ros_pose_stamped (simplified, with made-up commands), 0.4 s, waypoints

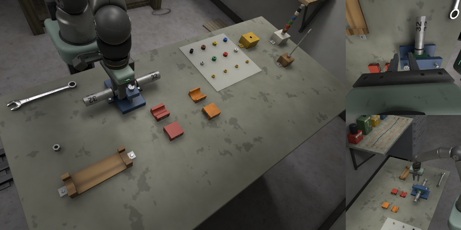R 483 -28 114, 1 0 -100, -100 -4 -1, 27. Camera 861 -184 631, -37 41 -83, 54 82 17
pose: {position: {x: 0.4832, y: -0.0281, z: 0.1136}, orientation: {x: -0.721, y: 0.693, z: -0.001, w: 0.004}}
gripper: {position: 0.0265}

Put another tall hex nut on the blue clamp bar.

pose: {position: {x: 0.4949, y: -0.0979, z: 0.0988}, orientation: {x: -0.880, y: 0.475, z: -0.001, w: 0.002}}
